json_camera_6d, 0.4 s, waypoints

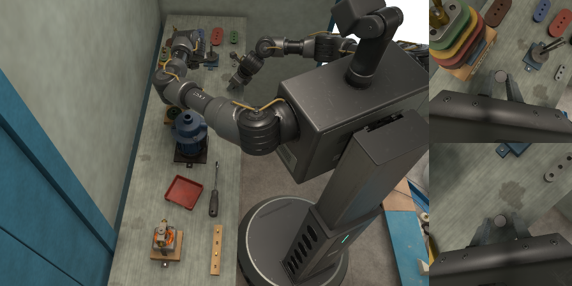R 82 -262 1657, -34 28 90, 58 -69 44, 46. L -102 -339 1602, -15 8 98, 96 -22 17, 25. Base. Camera 1265, -1 -55 -84
{"right": {"position": [0.082, -0.262, 1.657], "rotation": [-0.738, -0.670, -0.072, 0.581, -0.687, 0.437], "gripper": 0.046}, "left": {"position": [-0.102, -0.339, 1.602], "rotation": [-0.233, -0.971, 0.046, 0.960, -0.223, 0.167], "gripper": 0.025}, "base": [0.000, 0.000, 0.000]}

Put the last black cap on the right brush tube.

{"right": {"position": [0.082, -0.262, 1.657], "rotation": [-0.738, -0.671, -0.073, 0.581, -0.687, 0.437], "gripper": 0.000}, "left": {"position": [-0.102, -0.339, 1.602], "rotation": [-0.233, -0.971, 0.046, 0.960, -0.223, 0.167], "gripper": 0.000}, "base": [0.000, 0.000, 0.000]}
